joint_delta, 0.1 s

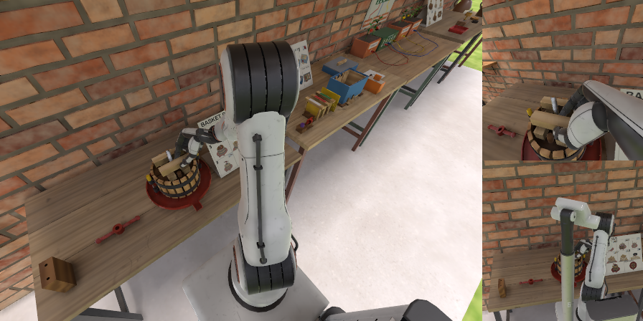R joints 28 19 125 67 56 -95, 572 -23 215, 2 63 -77, 100 -1 1, 10, tips 21 45 176, 22 90 178, 9 63 89, -14 60 80, -31 59 72. Torso joints 581. Base. Camera 1 109 862, 50 -39 -77, -62 -79 0

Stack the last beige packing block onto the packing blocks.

R500500500500500499501t500499500i500501500m500500500r500500500l501499501 B500500500
